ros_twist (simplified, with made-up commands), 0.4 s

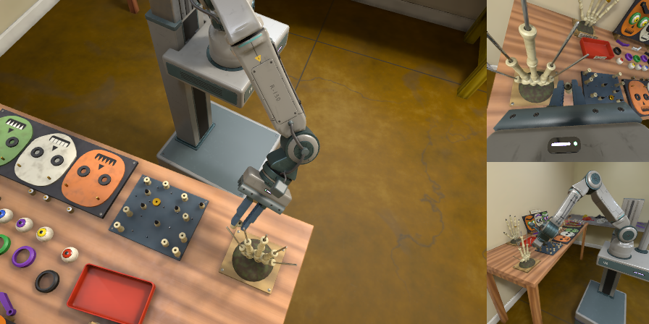R 372 -507 136, -20 -73 -65, -91 -11 40, 15. Base. Camera 474 -728 871, -20 43 -88, 88 48 3

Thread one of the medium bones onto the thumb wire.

twist: {linear: {x: 0.220, y: 0.025, z: 0.038}, angular: {x: -0.02, y: 0.30, z: 0.00}}
gripper: {position: 0.000}
cmd_vel: {linear: {x: 0.000, y: 0.000}, angular: {z: 0.000}}
